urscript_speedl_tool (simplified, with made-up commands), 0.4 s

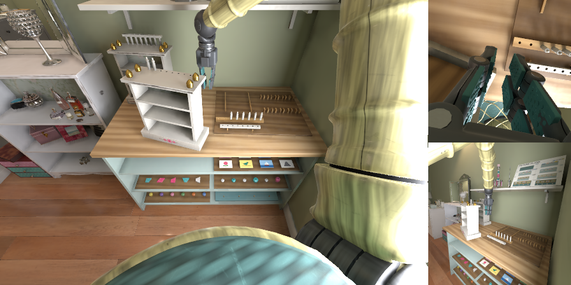R -29 389 746, 0 100 -1, 99 0 -17, 20. Base. Camera 614, 0 73 69, 100 0 0

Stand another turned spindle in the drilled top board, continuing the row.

speedl(in_tool([0.031, 0.160, 0.179, 0.01, 0.02, -0.18]), a=5)
rq_move(209)
set_base([0.000, 0.000, 0.000])
